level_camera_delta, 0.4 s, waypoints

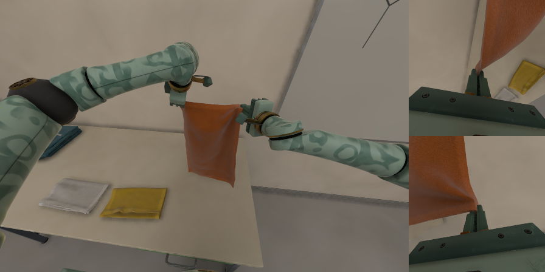R 147 247 456, -24 16 96, 2 -98 17, 3. L -99 239 488, -21 79 58, -9 58 -81, 3. Base. Head 7 40. Camera 1575, 0 64 77, 100 0 0

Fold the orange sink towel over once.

R507514540507493500499 L502511537512494507499 B500500500 E501500
